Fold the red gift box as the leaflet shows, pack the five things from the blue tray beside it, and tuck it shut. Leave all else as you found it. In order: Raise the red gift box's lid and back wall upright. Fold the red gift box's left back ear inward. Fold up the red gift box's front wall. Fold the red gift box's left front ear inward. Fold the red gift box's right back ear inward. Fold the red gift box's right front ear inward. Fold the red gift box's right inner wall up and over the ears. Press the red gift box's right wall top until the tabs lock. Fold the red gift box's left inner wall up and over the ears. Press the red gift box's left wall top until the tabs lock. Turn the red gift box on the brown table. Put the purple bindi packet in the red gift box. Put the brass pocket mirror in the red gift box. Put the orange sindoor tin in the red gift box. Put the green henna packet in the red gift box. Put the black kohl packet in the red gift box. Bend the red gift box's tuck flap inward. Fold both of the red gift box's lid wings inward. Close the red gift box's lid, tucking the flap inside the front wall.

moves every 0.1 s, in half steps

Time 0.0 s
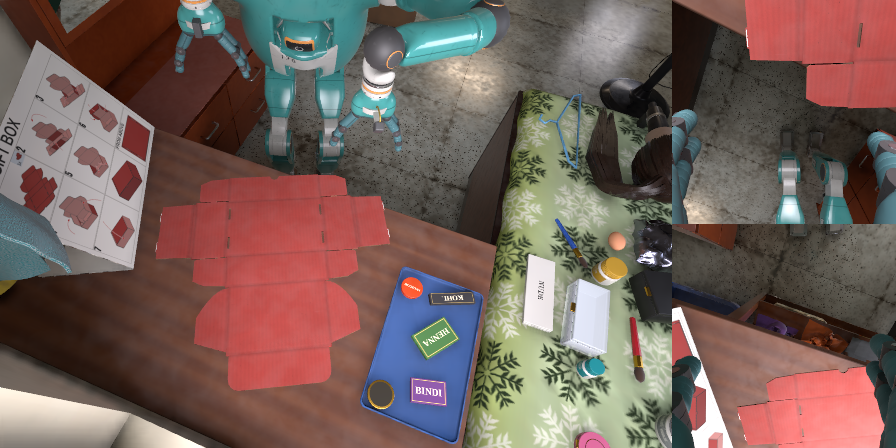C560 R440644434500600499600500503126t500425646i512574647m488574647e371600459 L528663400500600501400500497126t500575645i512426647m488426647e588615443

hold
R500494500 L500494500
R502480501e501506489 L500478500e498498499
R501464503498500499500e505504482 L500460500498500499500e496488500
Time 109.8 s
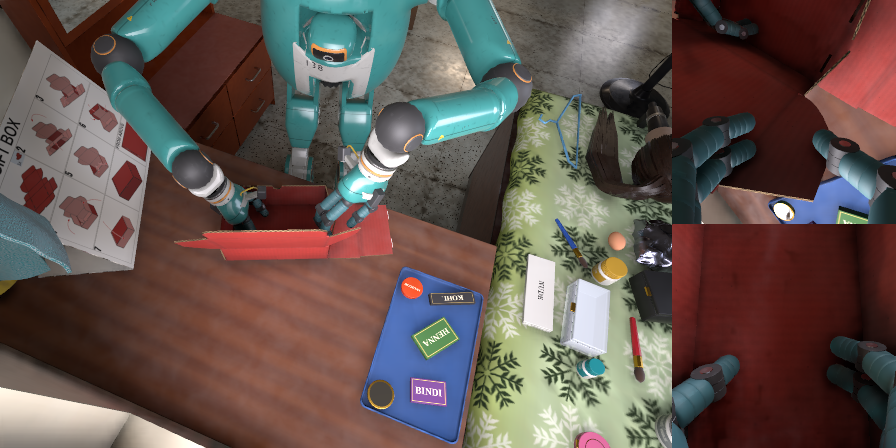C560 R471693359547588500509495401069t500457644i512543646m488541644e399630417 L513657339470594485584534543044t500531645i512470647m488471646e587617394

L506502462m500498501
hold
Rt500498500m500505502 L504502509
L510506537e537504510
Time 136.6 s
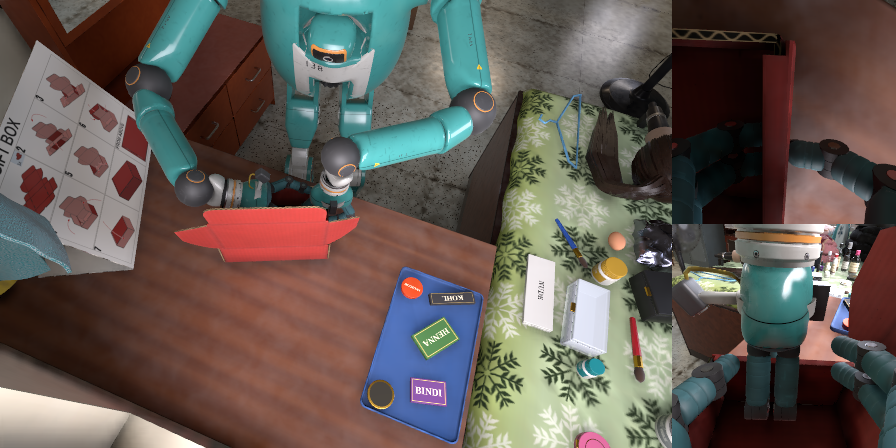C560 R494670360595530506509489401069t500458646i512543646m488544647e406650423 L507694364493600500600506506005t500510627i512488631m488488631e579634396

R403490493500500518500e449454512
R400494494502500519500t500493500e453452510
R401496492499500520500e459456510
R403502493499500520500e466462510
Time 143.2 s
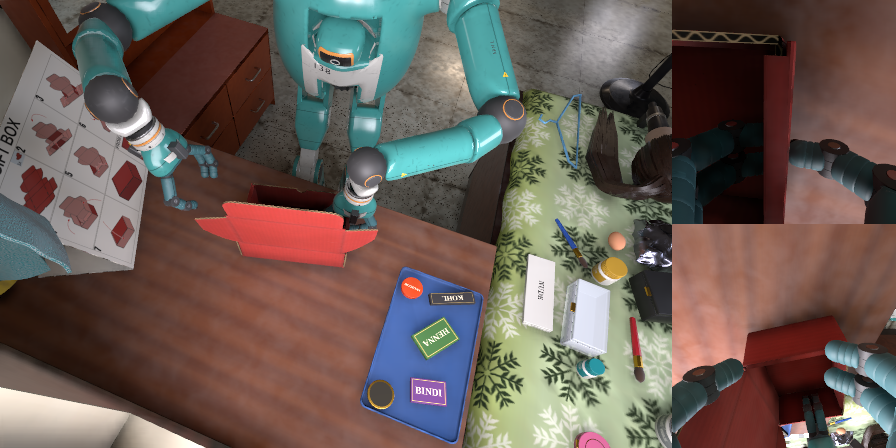C560 R442660363537593496527494596060t500461638i512538639m488538639e393623432 L519694358494600501599506488005t500510627i512488631m488488631e591632388

B511530457
B511532453
B512534450
B513536448
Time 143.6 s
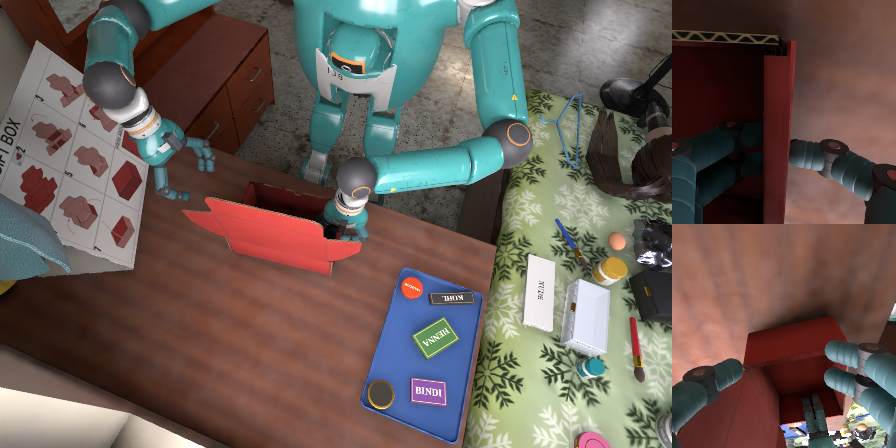C560 R439660367536593490541494591060t500461638i512538639m488538639e399623443 L515694353494600501597506474005t500510627i512488631m488488631e590632371

B513537447
B513537446
B514536447
B513535448
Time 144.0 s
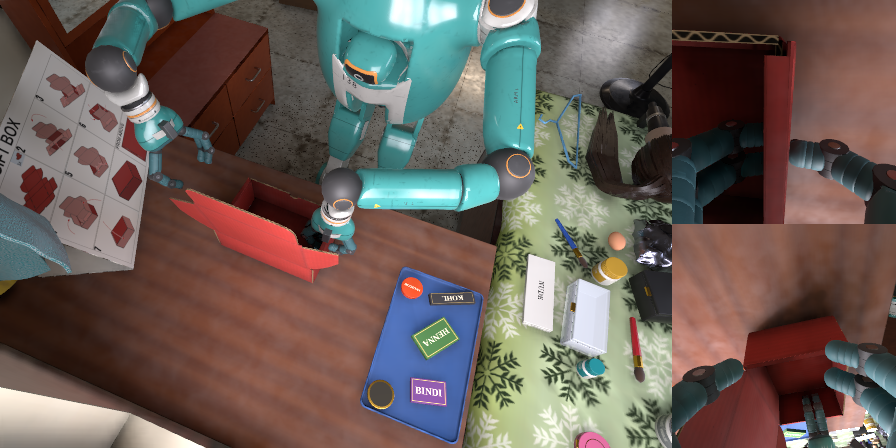C560 R436660374534593485555494583060t500461638i512538639m488538639e409623455 L508694347495600502591506459005t500510627i512488631m488488631e585632353

B512534451
B511532453
B511529457
B510526462
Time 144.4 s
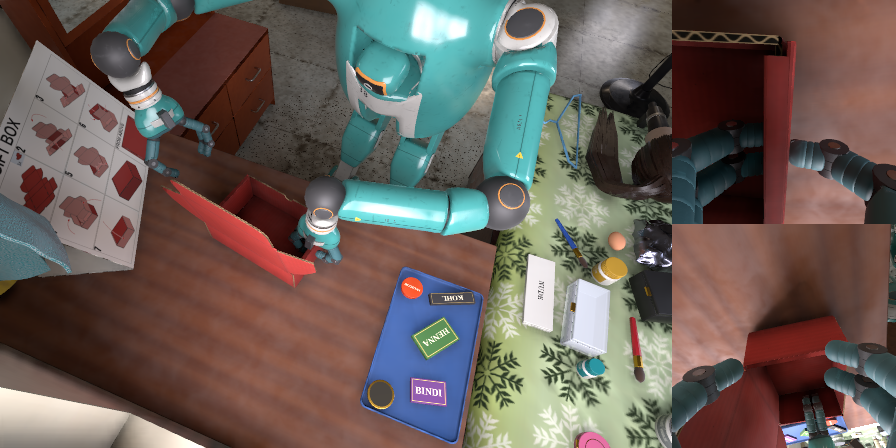C560 R434660380532593480566494575060t500461638i512538639m488538639e419623464 L501694343495600503584506447005t500510627i512488631m488488631e579632338

B508523467
B506520472
B505515478
B503511485
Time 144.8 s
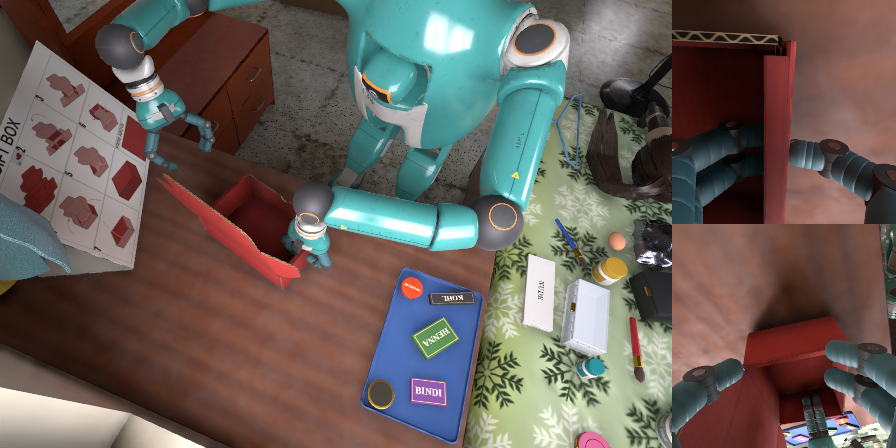C560 R433660383530593477572494569060t500461638i512538639m488538639e426623469 L497694340495600504579506439005t500510627i512488631m488488631e574632329

B502506491
hold
hold
hold
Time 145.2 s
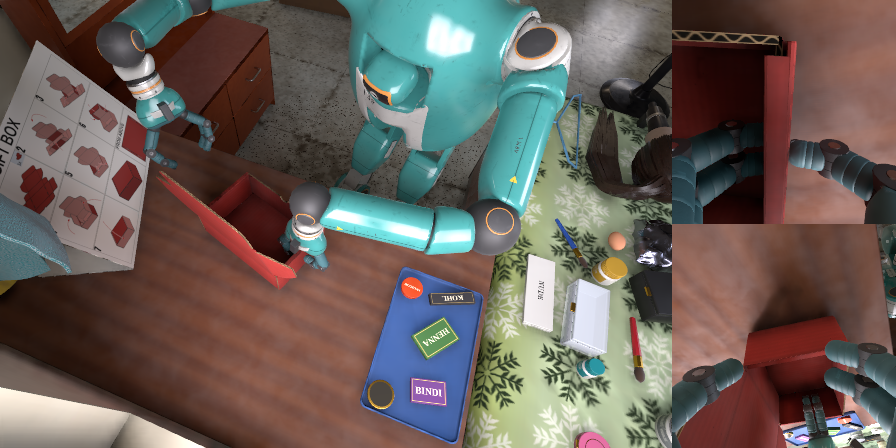C560 R432660384530593477574493567060t500461638i512538639m488538639e427623469 L496694340495600504578506438005t500510627i512488631m488488631e573632327

hold
hold
Lt500497499i500503499m500504498
Lt500499500i500501500m500501500
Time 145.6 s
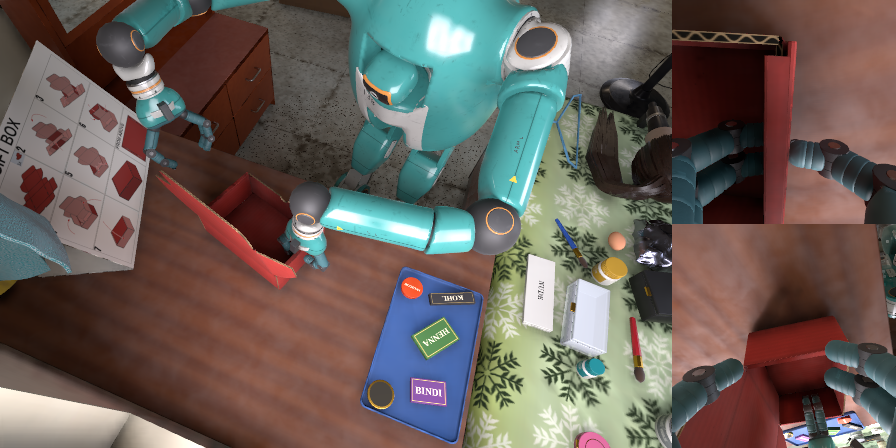C560 R432660384529593477573493568060t500461638i512538639m488538639e427623469 L496694340495600504578506438005t500511627i512488631m488488631e573632327

Lt500501500i500499500m500499500
Lt500503500i500497500m500497500
Lt500504500i500496499m500496499
Lt500507501i500494499m500494499
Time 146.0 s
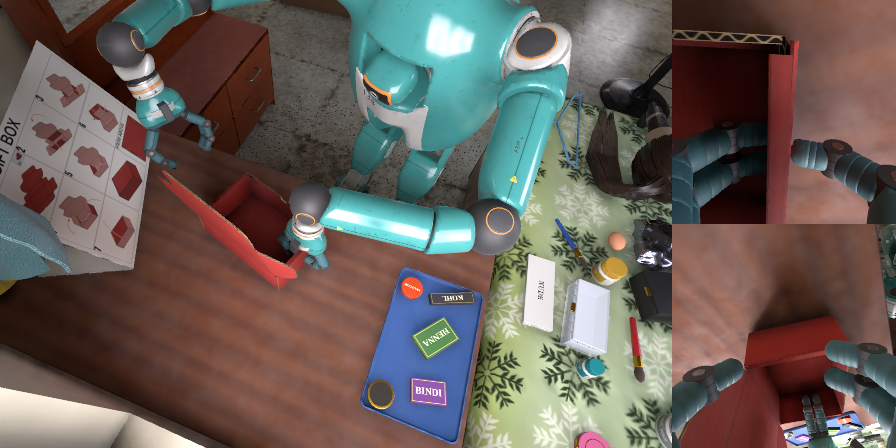C560 R432660384529593477573493568060t500461638i512538639m488538639e427623469 L496694340495600504578506438011t500513628i512485631m488485631e573632327

Lt500510501i500491499m500491499
Lt500508502i500493500m500493500
Lt500505501i500496500
hold
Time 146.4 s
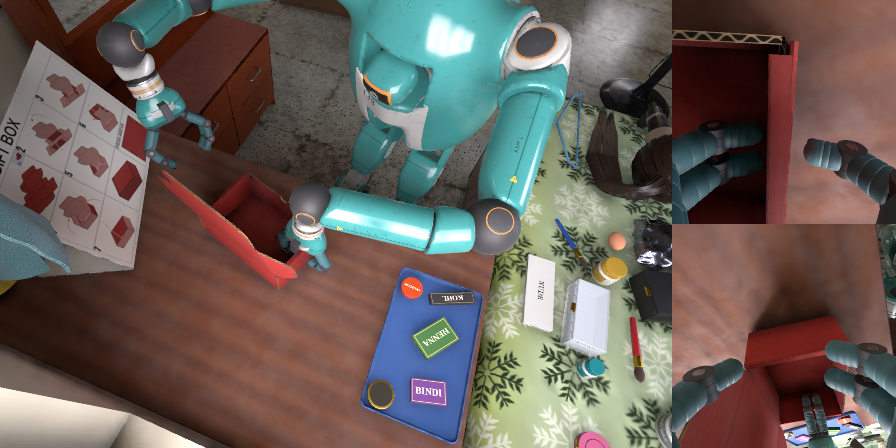C560 R432660384529593477573493568060t500461638i512538639m488538639e427623469 L496694340495600504578506438028t500523629i512477631m488477631e573632327

Lt500501500
Lt500501500
L500492500t500506500i500495500m500495500
L499470502t500510502i500490501m500490501
L499444502
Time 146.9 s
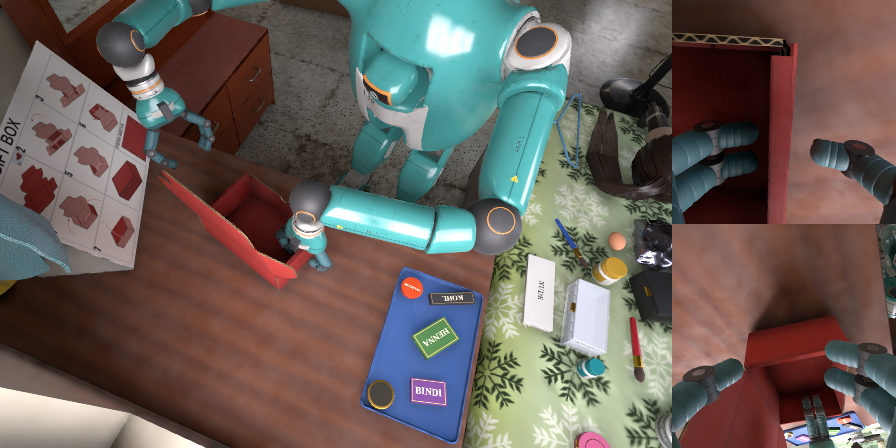C560 R432660384530593477573493568060t500461638i512538639m488538639e427623469 L496691340495600504578506438039t500529630i512473631m488473631e573631327

L500422500
L514416494t500503502i500493506m500493506
L543432477497500496500t500506509i500492512m500492512
L568450463496500494500t500509513
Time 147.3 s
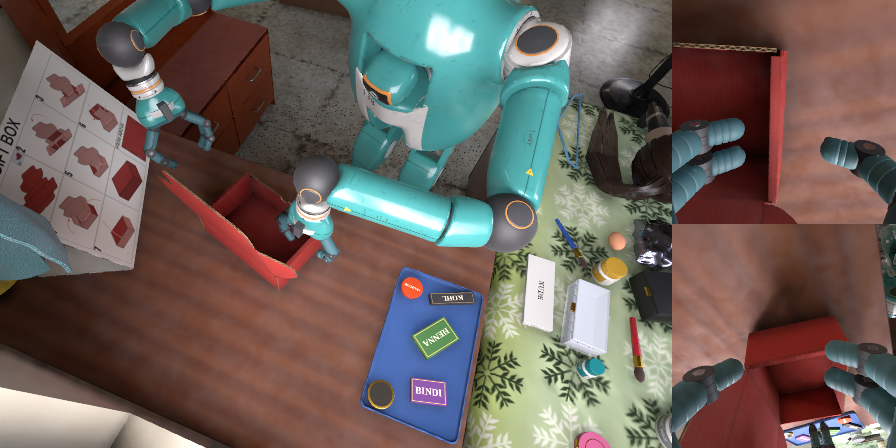C560 R432660384530593477573493568060t500461638i512538639m488538639e427623469 L500675338496600503578505438056t500536634i512462638m488462638e576623324

L581460456496500494500i500495507m500495507
L578466457t500504504
L563472465497500496500
L541482476
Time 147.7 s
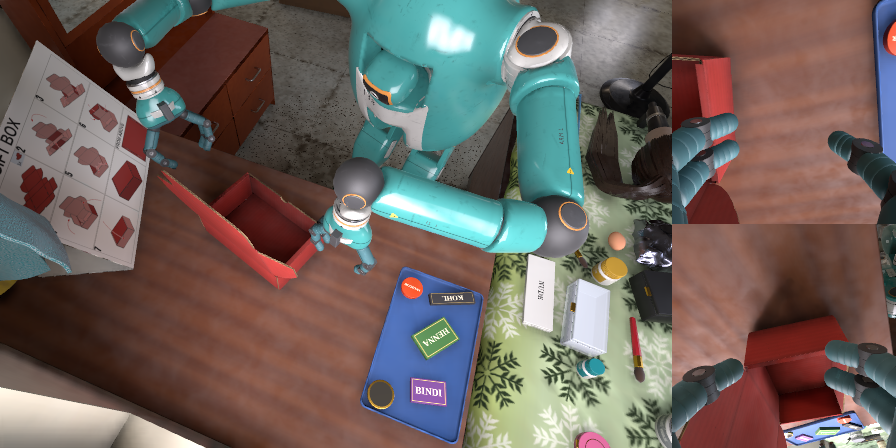C560 R432660384530593477573493568060t500461638i512538639m488538639e427623469 L516667329499600500578501438069t500543644i512457645m488457645e590618320

L519492489499500497500
Lt500501500
hold
hold
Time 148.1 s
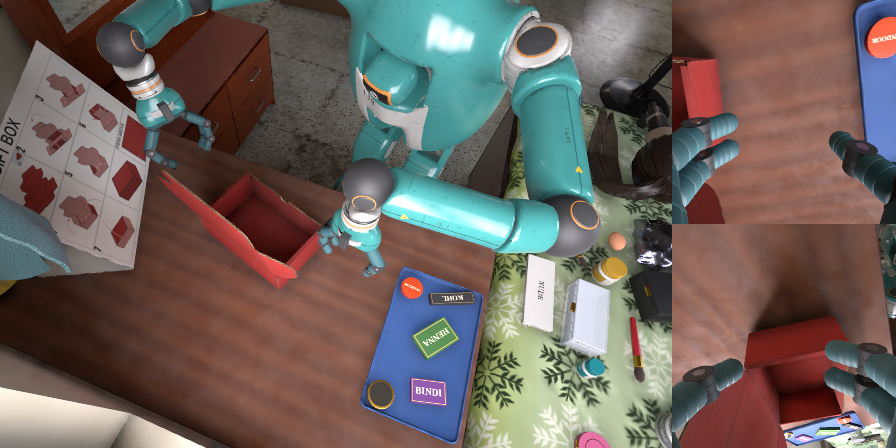C560 R432660384530593477574493567060t500461638i512538639m488538639e427623469 L519666328500600500578500438070t500544644i512457645m488457645e592617320

L514506480500510500500t500496494i500505493m500505493
L530514459500522500500t500495493
L547522439500532500500t500495493i500504493m500504493e550492499
L558528426498538499500t500496495i500502495m500503495e558490500
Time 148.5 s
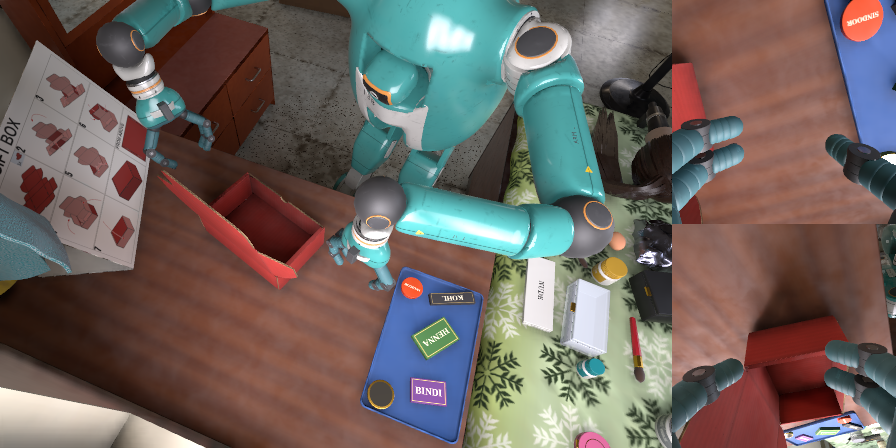C560 R432660384530593477573493568060t500461638i512538639m488538639e427623469 L524669320500600500569500427059t500539638i512463638m488463638e599616319

L562530417498542499500t500498501i500501500m500501500
L562532417500544500500t500497502i500503500m500503500
L562530417500544500500t500500499i500501499m500500499
L562530417498544499500t500500501i500502499m500502499
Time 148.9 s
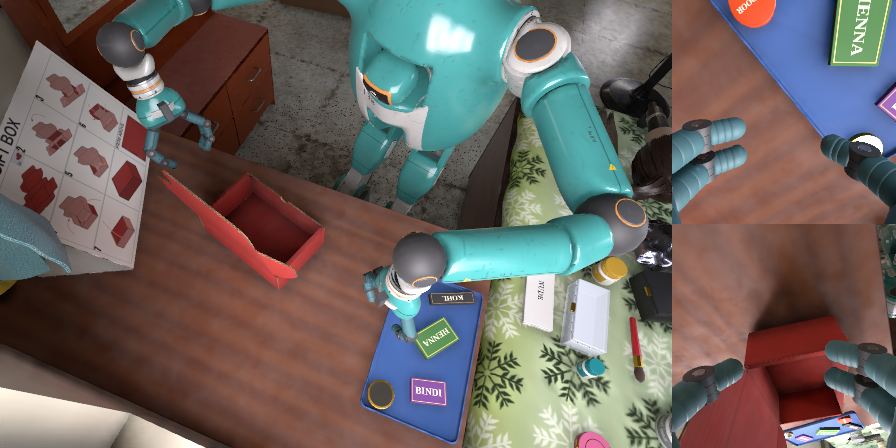C560 R432660384530593477573493568060t500461638i512538639m488538639e427623469 L538675302500600501542501409053t500536637i512465636m488465636e610615320

L562530417497544501500t500496499i500505498m500505498
L563530420497544501500t500500499i500499500m500499500
L564528418498544499500t500501497i500498500m500498500
L560530421498542499500i500497500
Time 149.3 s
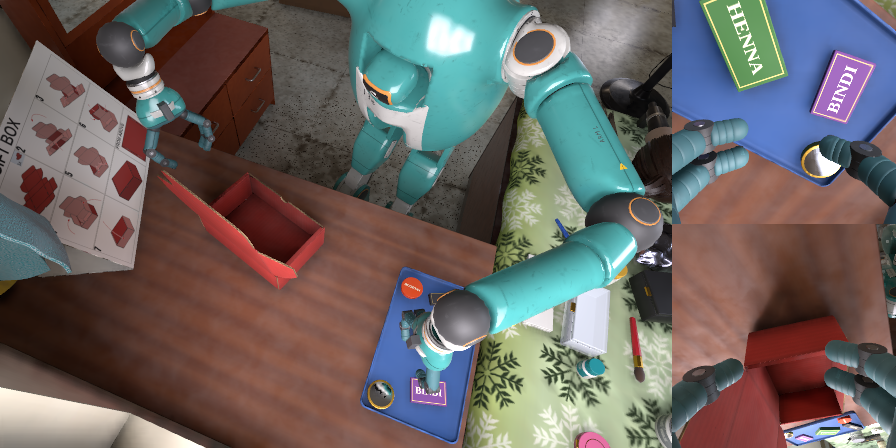C560 R432660384529593477574493567060t500461638i512538639m488538639e427623469 L552682284500600501511501401052t500535635i512466636m488466636e616616321

L550536433498536499500
L539540450498528499500
L521540472498516499500
L507534490
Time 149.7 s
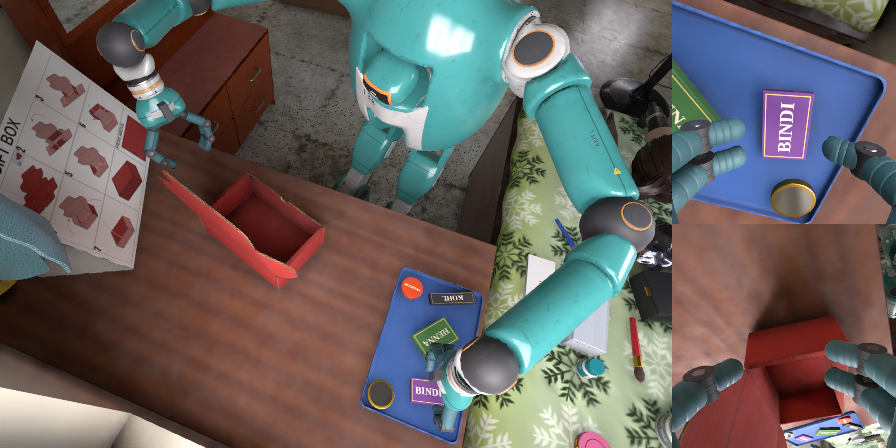C560 R432660384529593477574493567060t500461638i512538639m488538639e427623469 L560690273500600501490501401054t500536634i512465635m488465636e615619322

L501520498
hold
L499500502
hold
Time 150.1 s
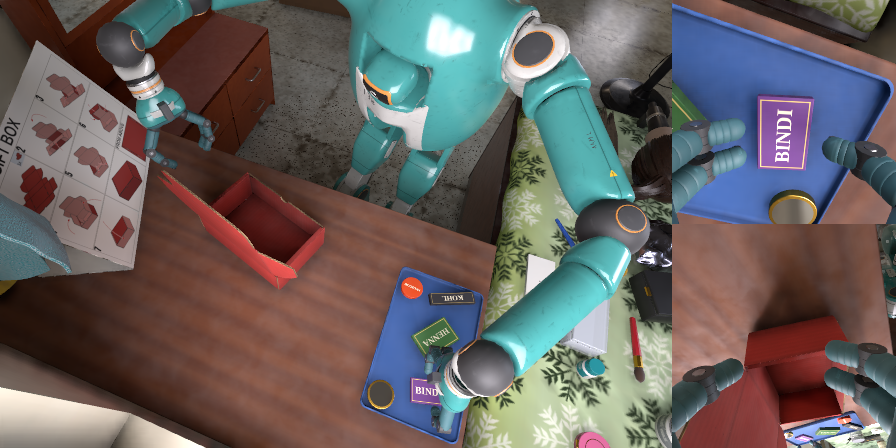C560 R432660384529593477573493568060t500461638i512538639m488538639e427623469 L560693273500600500490500401054t500536634i512465635m488465636e615621322

hold
L498504499
L496508498500498500500
L497512501
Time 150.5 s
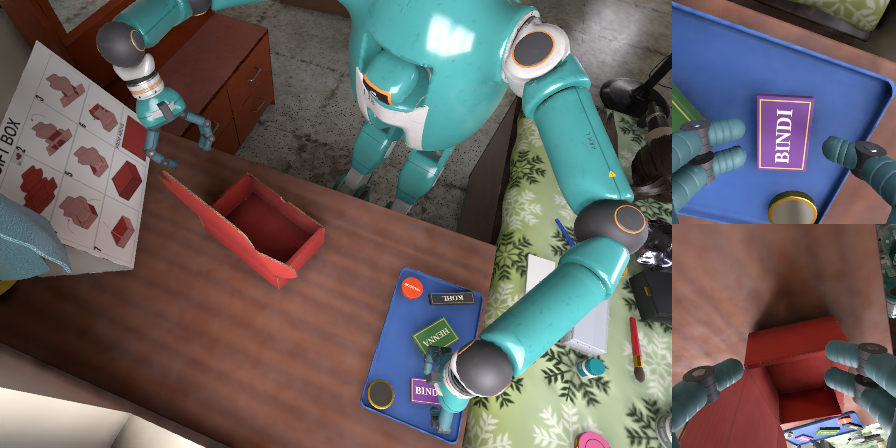C560 R432660384529593477573493567060t500461638i512538639m488538639e427623469 L560694273500600500490500400054t500536634i512465635m488465636e614621322

L499512502
L500512500e498498499
L499510497
L499510497
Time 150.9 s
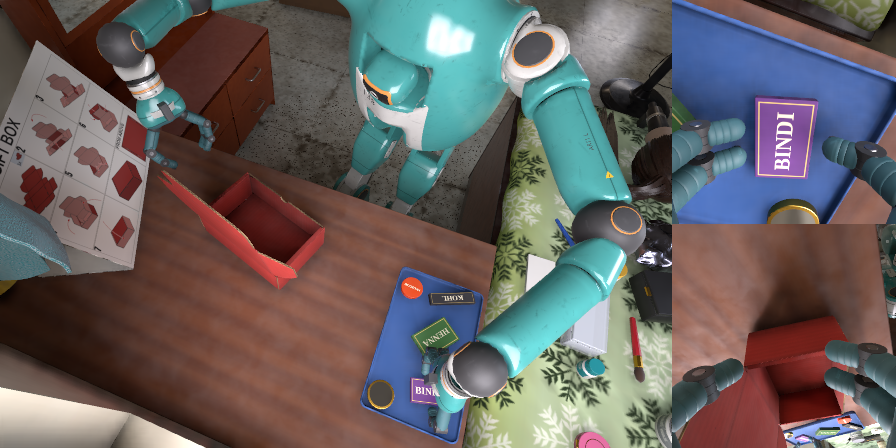C560 R432661384530593477573493567060t500461638i512538639m488538639e427623469 L560696273500600500491500400054t500536634i512465635m488465636e614621322

L500512500
L502512501
L500512500
L500500500
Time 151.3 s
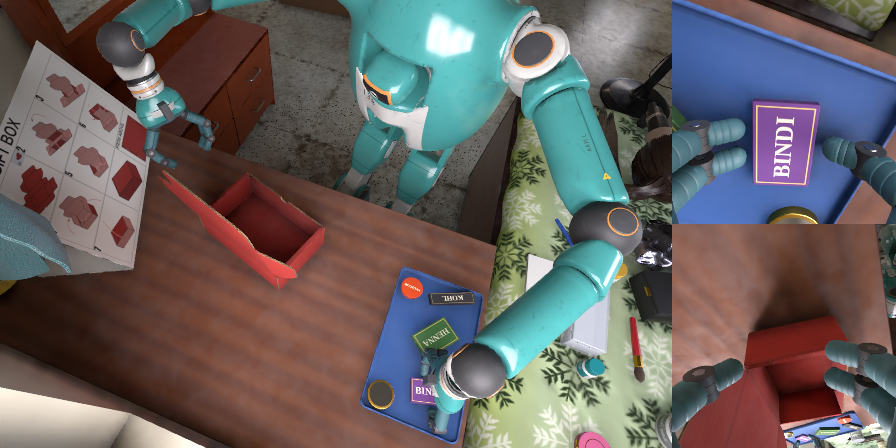C560 R432660384529593477573494568060t500461638i512538639m488538639e427623469 L560698273500600500491500400054t500536634i512465635m488465635e613622322

hold
hold
hold
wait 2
L500508500t500499499i500503497m500502497
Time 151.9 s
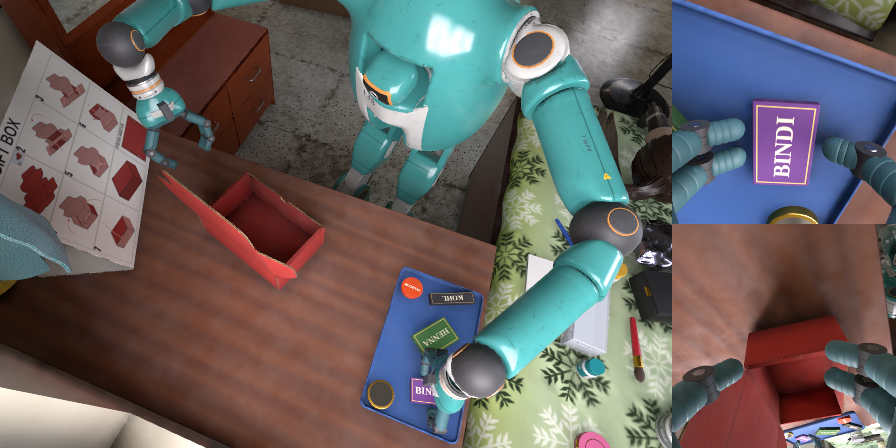C560 R432660384530593477573493568060t500461638i512538639m488538639e427623469 L560698273500600500491500400055t500536634i512465635m488465635e613622322

L500514500t500495495i500505495m500505495
L500514500t500495496i500505496
L499510502500500500500i500504498m500504498
Li500505500m500505500
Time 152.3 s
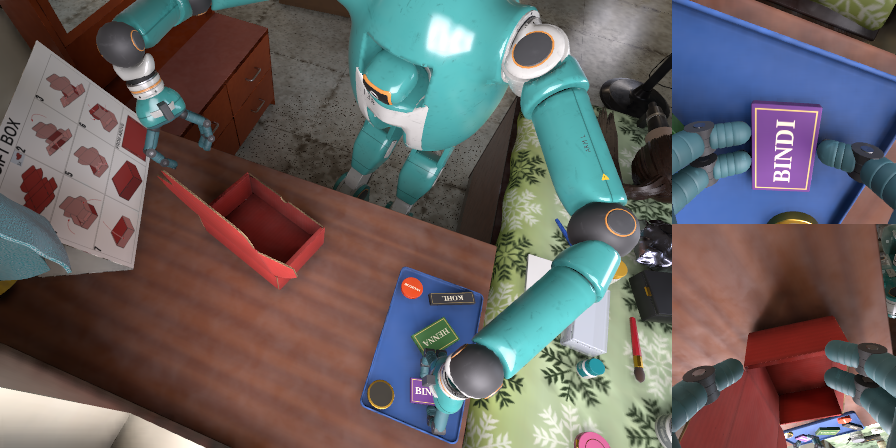C560 R432660384529593477573493568060t500461638i512538639m488538639e427623469 L560699273500600500491500400045t500531629i512470630m488470630e613623322

Lt500499500
Lt500503502i500504501m500505501
Lt500500501i500501500m500501500
Lt500496499i500502499m500502499
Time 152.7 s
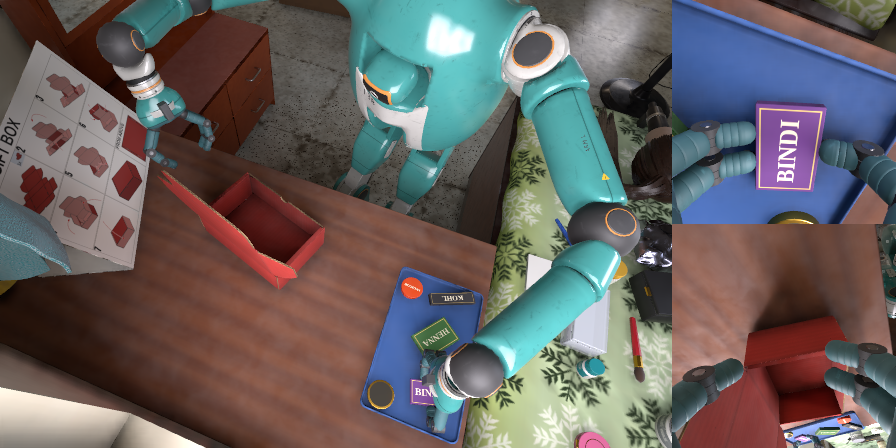C560 R432660384530593477573493568060t500461638i512538639m488538639e427623469 L560699273500600500491500400043t500533630i512473631m488473631e613623322

L500506500t500492498i500504498m500504498
hold
L499502502t500491497i500507499m500507499
L499492502
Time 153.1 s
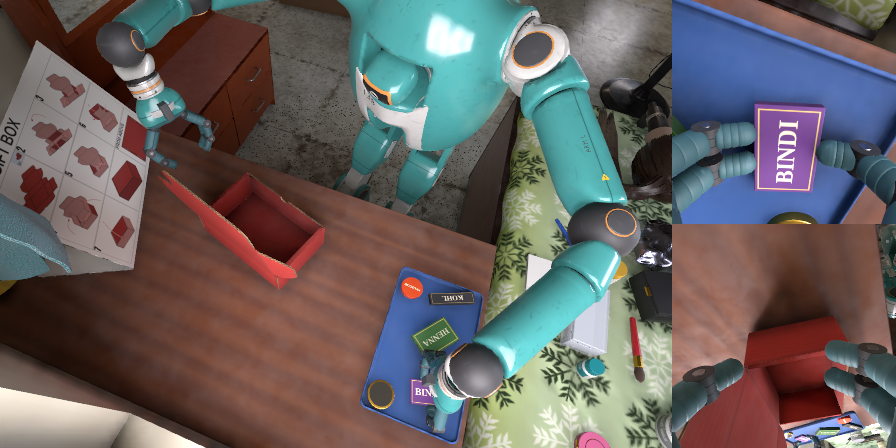C560 R432660384530593477573493568060t500461638i512538639m488538639e427623469 L560699273500600500491500400040t500531630i512474630m488474630e613623322

L500478500
L500460500i500507498m500507498
L502454501
L502470501
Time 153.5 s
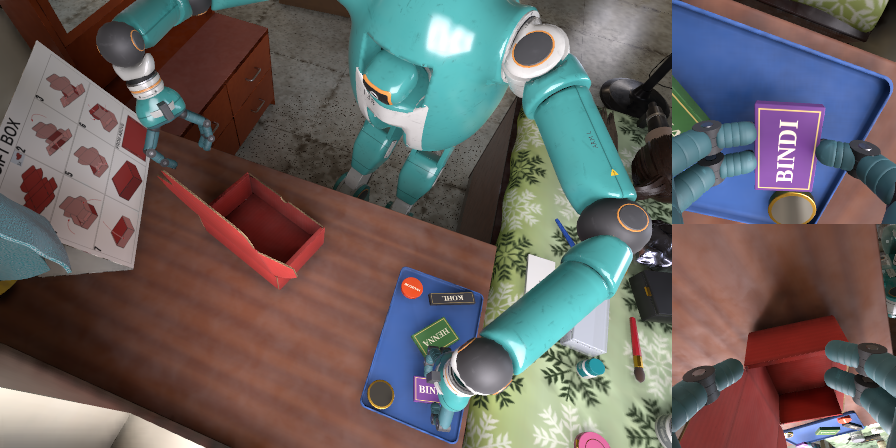C560 R432660384529593477573494568060t500461638i512538639m488538639e427623469 L560692273500600500491500400040t500531630i512474630m488474631e615620322

L500490500
hold
hold
L499478502500498500500
L494458508500496500500
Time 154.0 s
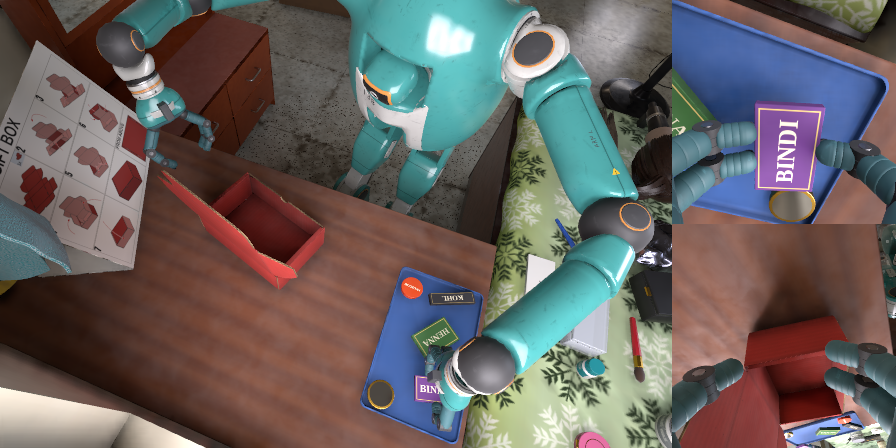C560 R432660384530593477573493567060t500461638i512538639m488538639e427623469 L560689273500600500491500400040t500531630i512474630m488474631e615619321

L476454530500484500500
L456462556502472501500
L443468572502464501500
L440474579502460501500e487492495
